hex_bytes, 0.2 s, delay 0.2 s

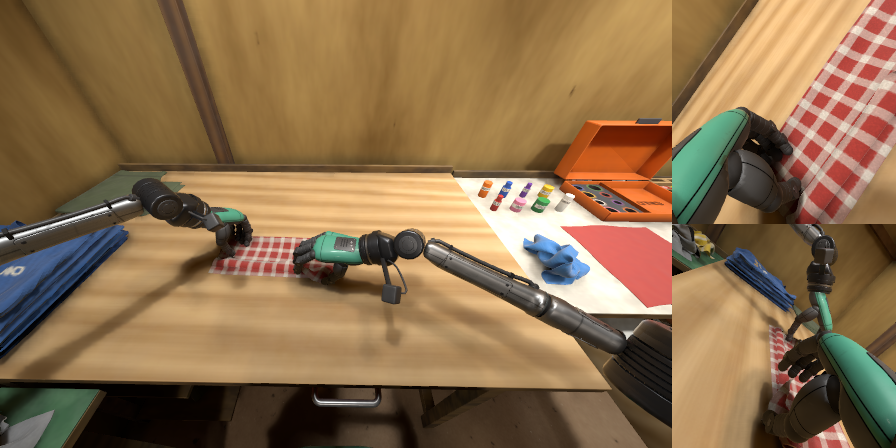R -52 411 297, -46 88 10, -87 -47 17, 49, tips 15 15 124, 21 79 126, 4 79 126, -12 80 121, -28 82 109. L -249 422 391, -3 100 -5, -46 -6 -89, 27, tips 15 -25 124, 21 -67 126, 4 -68 125, -13 -68 122, -28 -71 109. Base. Head 0 32. Camera 1260, 0 66 75, 100 0 0

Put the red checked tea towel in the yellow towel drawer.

8017D67E38008008006AB800800800800800800800800800800800800800800800800800800800800800B32800800800800800800800800800800800800800800800800800800800800
